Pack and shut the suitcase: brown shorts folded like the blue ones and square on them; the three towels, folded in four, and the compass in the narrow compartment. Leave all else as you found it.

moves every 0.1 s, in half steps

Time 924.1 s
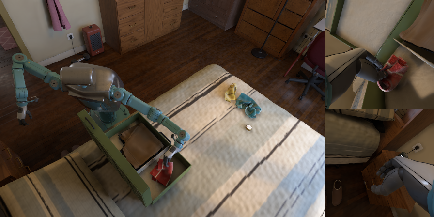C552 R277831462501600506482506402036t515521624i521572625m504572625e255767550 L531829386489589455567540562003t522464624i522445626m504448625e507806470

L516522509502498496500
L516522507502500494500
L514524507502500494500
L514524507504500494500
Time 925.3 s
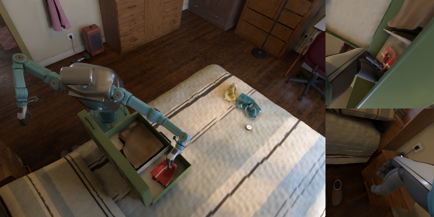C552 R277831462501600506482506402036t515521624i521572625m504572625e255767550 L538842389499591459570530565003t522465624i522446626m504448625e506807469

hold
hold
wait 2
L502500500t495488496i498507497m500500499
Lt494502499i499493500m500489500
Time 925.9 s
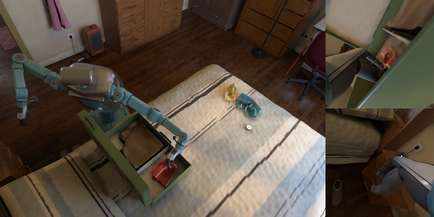C552 R277831462501600506482506402036t515521624i521572625m504572625e255767550 L538842389500591459570529565003t522465624i522446626m504448625e507807470

L502500500t494511500i499485499m500486500
Lt494513500i500486499m500487499
L500498500t497512500i500488499m500488500
L500498502t499505500i500495500m500494500
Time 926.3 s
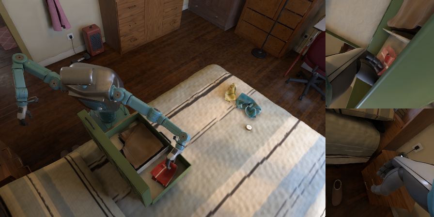C552 R277831462501600506482506402036t515521624i521572625m504572625e255767550 L538842389500591459570529565027t516475624i521432625m504433625e507807469

L502498502t500501500i500499500
hold
hold
hold
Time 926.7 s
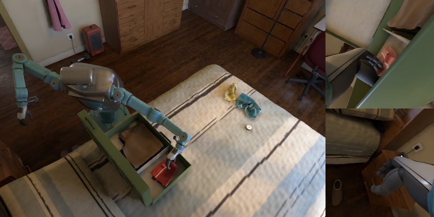C552 R277831462501600506482506402036t515521624i521572625m504572625e255767550 L538842389500591459570529565034t515478624i521429625m504429625e507807469

L506492504502500498500
L511484511504500496500
L517474515506500496500
L519468517506500496500
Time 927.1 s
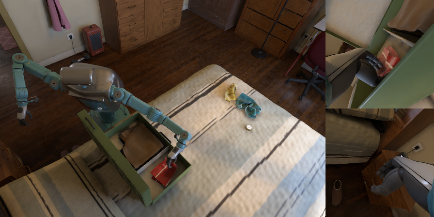C552 R277831462501600506482506402036t515521624i521572625m504572625e255767550 L540840391501592461571527566034t515478624i521429625m504429625e507804468

L515464517506500494500
L513462519506498494500
L509458516504498496500
L505456516504498498500
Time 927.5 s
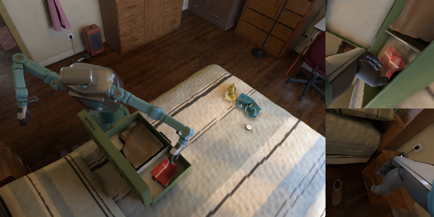C552 R277831462501600506482506402036t515521624i521572625m504572625e255767550 L544831395505594465571521567034t515478624i521429625m504429625e508799470

L503456514506496498500
L501458514506496496500
L496458510504496498500
L490456507504496500500
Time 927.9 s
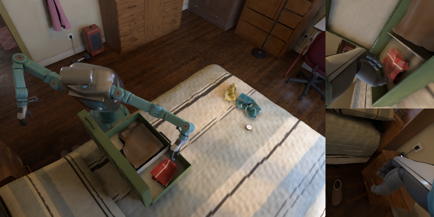C552 R277831462501600506482506402036t515521624i521572625m504572625e255767550 L544821398508595469569517570034t515478624i521429625m504429625e510797473

L486456505504494500500
L484458505504494500500
L484458505502494500500e509488518
L486456505502494500500e505486512
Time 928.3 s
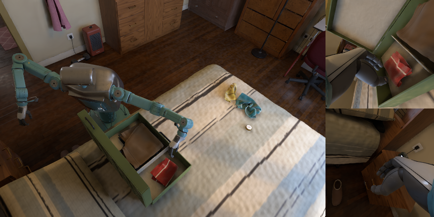C552 R277831462501600506482506402036t515521624i521572625m504572625e255767550 L541813399509596472567515573034t515478624i521429625m504429625e511795476

L486456507504496500500e500488502
L484456505504496500500
L484458503504494500500
L486456505502494500500
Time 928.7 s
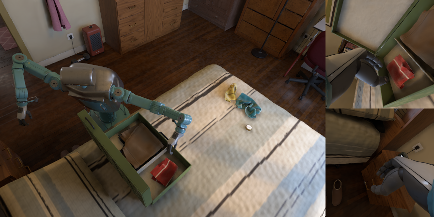C552 R277831462501600506482506402036t515521624i521572625m504572625e256768550 L538804401510596475564513576034t515478624i521429625m504429625e511793475

L486456505502496500500
L486458505504496500500
L488466503504496500500
L490474504502496500500
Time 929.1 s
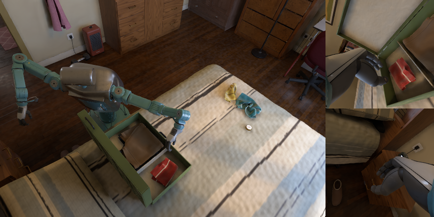C552 R277831462501600506482506402036t515521624i521572625m504572625e256767550 L535794402511597478561511579034t515478624i521429625m504429625e509790472

L494486502
hold
hold
hold
hold
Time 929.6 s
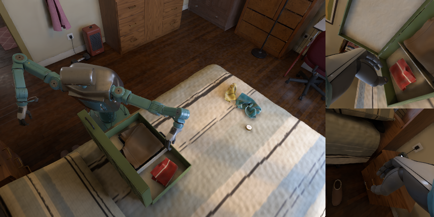C552 R277831462501600506482506402036t515521624i521572625m504572625e256767550 L534792402511597478560511579034t515478624i521429625m504429625e509790472

R500490502e502486502 L500490502e498492498
R500474502498500500500e502470504 L502474504e494478496
R500458502e498462504 L502458506498500500500e492462496
R500448502e496460504 L502448504e488450493
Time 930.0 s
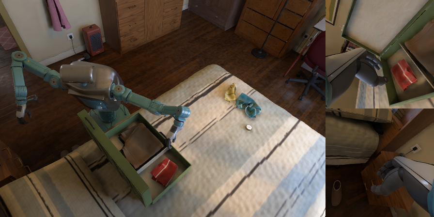C552 R277825462501600505482505402036t515521624i521572625m504572625e256762551 L534787403511597477560512579034t515478624i521429625m504429625e508786471

R500444502e496462504 L500444500e486440491
R500452500e494470502 L500450500e488444495
R500462500e492478500 L500460500e492454500
R500466500e492480500 L500466498e494458502
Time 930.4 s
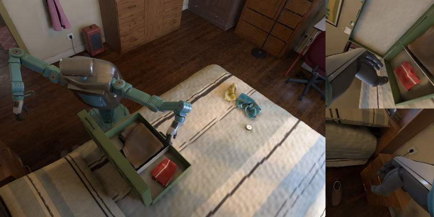C552 R277815463501600506482506402036t515521624i521572625m504572625e255756552 L534777403511597477560512579034t515478624i521429625m504429625e506774470

R500464500e492482500 L500464498e492456502
R500464500e492484498 L500462500e492452502
R500464498e490486498 L498464498e492452502
R500466498e490488496 L500466496e492450504
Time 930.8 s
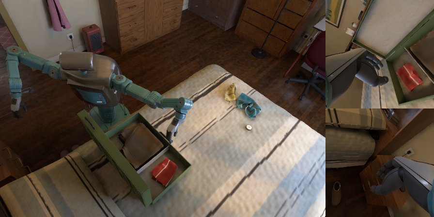C552 R277807462501600506482506402036t515521624i521572625m504572625e253752551 L534769403511597478560512579034t515478624i521429625m504429625e504764470

R500474498e488494493 L500476496e492456504
R500490498502500500500e492502492 L500490496502500498500
L498500496
hold
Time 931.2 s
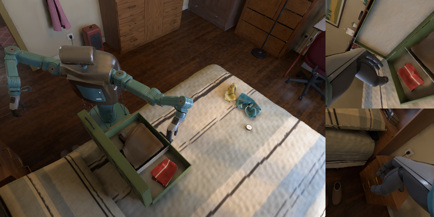C552 R277805462501600507482507402036t515521624i521572625m504572625e251752550 L534766402512597479560510579034t515478624i521429625m504429625e503758470

hold
hold
B499501500
B494505504
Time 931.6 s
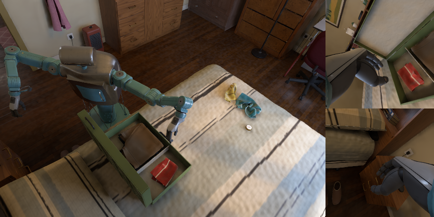C552 R277804462501600506482507402036t515521624i521572625m504572625e251752550 L534766402512597478560510579034t515478624i521429625m504429625e503758470

R500498500 B484513512
B472522522
B463529528
B460532530
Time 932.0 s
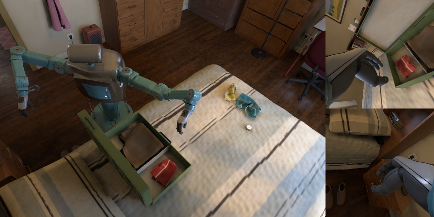C552 R293804465501600507488507401036t515521624i521572625m504572625e262752551 L553766420513597479555510583034t515478624i521429625m504429625e518758486

B462530529
B469525524
B480516515
B491507507
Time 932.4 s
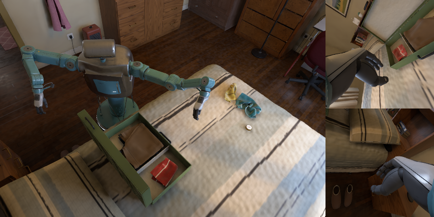C552 R314804470500600506495506400036t515521624i521572625m504572625e277752554 L577766444514597480549511586034t515478624i521429625m504429625e537758507

B493508508
B485518517
B475529527
B467537534
